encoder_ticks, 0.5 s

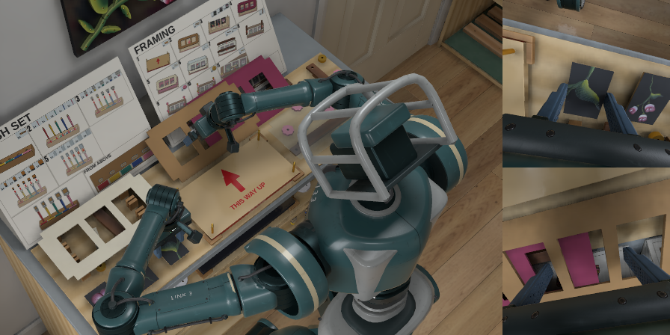R joints 70 14 -76 85 -135 87 -113, 563 -14 55, 46 0 -89, 0 100 0, 110. L joints 81 65 -94 122 -100 82 -122, 371 262 31, 1 0 -100, 0 100 0, 57. Torso joints 385. Base. Camera -326 693 1588, 39 -39 -83, -67 -74 3
2842,2203,1188,3020,506,3035,765,110,2973,2790,975,3440,908,2977,658,57,385,0,0,2048

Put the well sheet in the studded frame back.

2842,2203,1188,3020,506,3035,765,85,2972,2791,975,3440,908,2976,657,45,385,0,0,2048
